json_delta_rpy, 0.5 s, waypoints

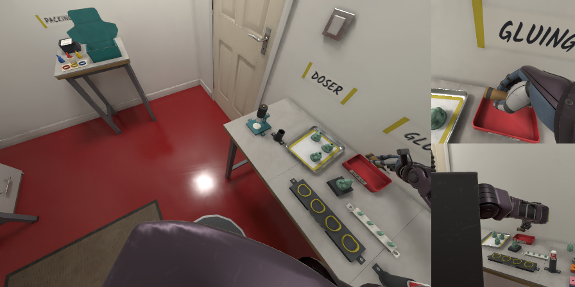R 564 -523 93, 45 31 -84, 57 -82 0, 18, tips 12 22 104, 19 52 105, 6 53 105, -8 35 47, -18 35 43. Base. Camera 118 18 618, 52 17 -84, 30 -95 0

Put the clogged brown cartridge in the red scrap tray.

{"arm": {"position": {"x": 0.0, "y": 0.5, "z": -27.8}, "grip": 0.05, "thumb": {"thumb_x": 2.0, "thumb_y": 14.0, "thumb_z": -4.0}, "index": {"index_x": -0.6, "index_y": -7.9, "index_z": -2.8}, "middle": {"middle_x": -1.0, "middle_y": -8.0, "middle_z": -4.0}, "ring": {"ring_x": 0.0, "ring_y": 0.6, "ring_z": -0.5}, "little": {"little_x": 0.3, "little_y": 0.0, "little_z": -0.1}}}
